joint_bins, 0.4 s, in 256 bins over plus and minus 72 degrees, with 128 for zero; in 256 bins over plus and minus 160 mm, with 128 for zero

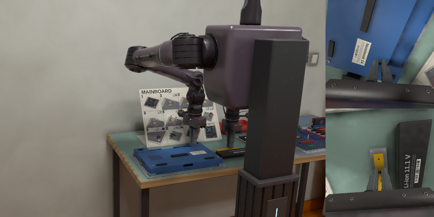R joints 86 40 -125 110 -55 -15 -113, 371 -173 24, 0 0 -100, -100 1 0, 7. L joints 82 19 -109 105 -72 -14 100, 363 33 70, 0 0 -100, 97 25 0, 7. Torso joints 798. Base. Camera -906 702 570, 90 -36 -24, -37 -93 2

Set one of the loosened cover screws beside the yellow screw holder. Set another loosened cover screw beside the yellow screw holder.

127 128 128 128 129 128 128 0 128 128 128 128 128 128 128 0 128 128 128 128
